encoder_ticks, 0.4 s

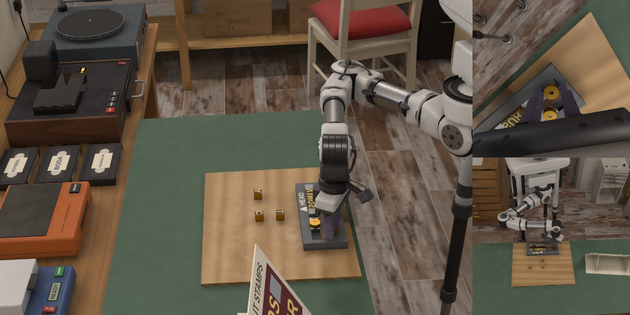R joints 69 89 -87 138 -88 93 -69, 563 -1 48, 0 0 -100, 67 74 0, 29. Torso joints 625. Base. Camera 1080 1266 1150, -19 -81 -55, -96 26 -5
2835,3064,1062,3620,1045,3104,1264,29,625,0,0,2048

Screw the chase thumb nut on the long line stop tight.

2833,3050,1067,3618,1042,3118,607,29,624,0,0,2048
